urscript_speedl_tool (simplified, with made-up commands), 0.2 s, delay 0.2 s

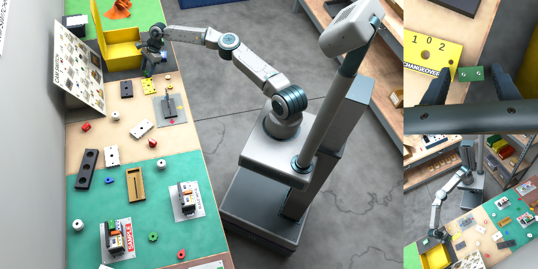R -280 1227 1254, -34 90 -27, -61 0 79, 55. Base. Camera 1263, 0 82 57, 100 0 0

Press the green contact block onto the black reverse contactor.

speedl(in_tool([0.000, 0.000, 0.000, 0.00, 0.00, 0.00]), a=5)
rq_move(127)
set_base([0.000, 0.000, 0.00])
